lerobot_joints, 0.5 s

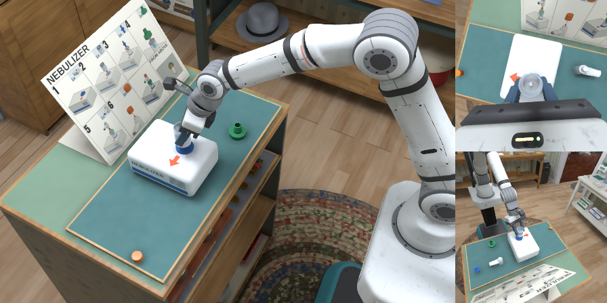R joints -3 27 99 9 29 163, 688 51 158, 41 10 -91, 24 -97 0, 40. Torso joints 497. Camera 242 732 1105, 26 -56 -79, -91 -41 -1
{"j1.pos": -3.2, "j2.pos": 27.4, "j3.pos": 99.2, "j4.pos": 8.6, "j5.pos": 29.3, "j6.pos": 162.8, "grip.pos": 36, "t1.pos": 497.4}

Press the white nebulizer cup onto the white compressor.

{"j1.pos": -2.8, "j2.pos": 27.7, "j3.pos": 99.2, "j4.pos": 9.1, "j5.pos": 29.0, "j6.pos": 161.5, "grip.pos": 27, "t1.pos": 497.4}
